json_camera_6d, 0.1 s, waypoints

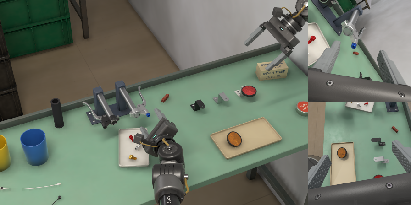R 335 -154 1646, -69 66 28, -47 -71 52, 110. L -11 60 1634, -29 -49 82, 58 -77 -25, 67. Camera 1305, 0 -73 -68
{"right": {"position": [0.335, -0.154, 1.646], "rotation": [-0.547, -0.228, -0.806, -0.469, -0.713, 0.521], "gripper": 0.110}, "left": {"position": [-0.011, 0.060, 1.634], "rotation": [-0.759, -0.409, -0.507, 0.584, -0.771, -0.252], "gripper": 0.067}}

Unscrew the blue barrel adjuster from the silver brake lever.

{"right": {"position": [0.335, -0.154, 1.645], "rotation": [-0.547, -0.228, -0.806, -0.469, -0.713, 0.520], "gripper": 0.110}, "left": {"position": [-0.003, 0.066, 1.661], "rotation": [-0.826, -0.215, -0.522, 0.453, -0.805, -0.384], "gripper": 0.025}}
